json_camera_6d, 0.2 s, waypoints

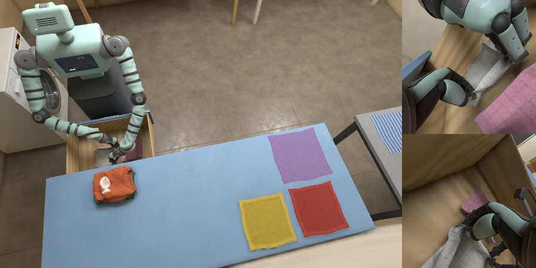R -587 79 1631, -14 57 81, 97 -10 24, 0, tips 12 36 103, 19 45 104, 4 48 105. L -562 174 1587, -12 58 80, 95 -17 27, 0, tips 13 -36 103, 16 -48 105, 4 -45 104. Base. Camera 2147, 0 -43 -90
{"right": {"position": [-0.587, 0.079, 1.631], "rotation": [-0.220, -0.815, 0.536, 0.965, -0.103, 0.240], "gripper": 0.000, "thumb": [0.012, 0.036, 0.103], "index": [0.019, 0.045, 0.104], "middle": [0.004, 0.048, 0.105]}, "left": {"position": [-0.562, 0.174, 1.587], "rotation": [-0.293, -0.793, 0.534, 0.948, -0.170, 0.267], "gripper": 0.000, "thumb": [0.013, -0.036, 0.103], "index": [0.016, -0.048, 0.105], "middle": [0.004, -0.045, 0.104]}, "base": [0.000, 0.000, 0.000]}

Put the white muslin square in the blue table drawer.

{"right": {"position": [-0.579, 0.079, 1.637], "rotation": [-0.223, -0.816, 0.534, 0.963, -0.099, 0.251], "gripper": 0.000, "thumb": [0.017, 0.064, 0.087], "index": [0.016, 0.028, 0.095], "middle": [0.004, 0.038, 0.099]}, "left": {"position": [-0.555, 0.176, 1.593], "rotation": [-0.293, -0.794, 0.533, 0.947, -0.164, 0.277], "gripper": 0.000, "thumb": [0.017, -0.064, 0.087], "index": [0.017, -0.029, 0.096], "middle": [0.004, -0.038, 0.100]}, "base": [0.000, 0.000, 0.000]}
